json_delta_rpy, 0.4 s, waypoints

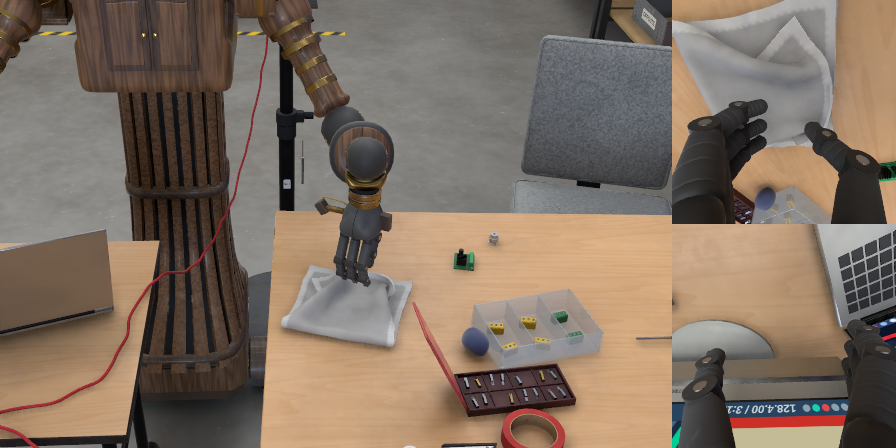R 661 -452 114, 0 0 -100, 0 100 0, 126, tips 0 -75 145, 23 74 147, 0 74 147, -23 74 147. L 558 414 79, 5 0 -100, -86 52 -4, 40, tips 0 32 145, 23 -26 147, 0 -26 147, -23 -26 147. Camera 1901 248 1085, -83 7 -56, 7 100 3

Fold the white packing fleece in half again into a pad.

{"right": {"position": {"x": -0.2, "y": 0.1, "z": 0.2}}, "left": {"position": {"x": -2.3, "y": 15.0, "z": 2.3}, "rotation": {"roll": 1.0, "pitch": 0.0, "yaw": -17.0}, "grip": 0.24, "thumb": {"thumb_x": 0.0, "thumb_y": -9.3, "thumb_z": -2.4}, "index": {"index_x": 0.0, "index_y": 3.8, "index_z": -0.8}, "middle": {"middle_x": 0.0, "middle_y": 4.1, "middle_z": -0.8}, "ring": {"ring_x": 0.0, "ring_y": 4.4, "ring_z": -0.8}}}
